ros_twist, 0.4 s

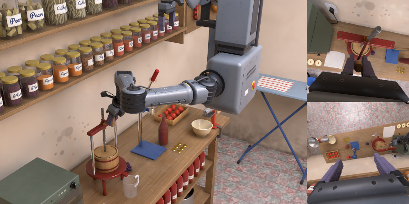R 390 -41 1765, 0 0 -100, 0 100 0, 94. L 506 317 1335, 42 -1 -91, -1 -100 0, 24. Base. Camera -547 1627 2267, 47 -77 -44, -85 -52 0

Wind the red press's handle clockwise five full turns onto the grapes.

right_twist: {linear: {x: 0.000, y: 0.000, z: 0.000}, angular: {x: 0.00, y: 0.00, z: 0.00}}
right_gripper: {position: 0.094}
left_twist: {linear: {x: 0.152, y: 0.128, z: -0.002}, angular: {x: -0.01, y: -0.02, z: 0.00}}
left_gripper: {position: 0.021}
cmd_vel: {linear: {x: 0.000, y: 0.000}, angular: {z: 0.000}}
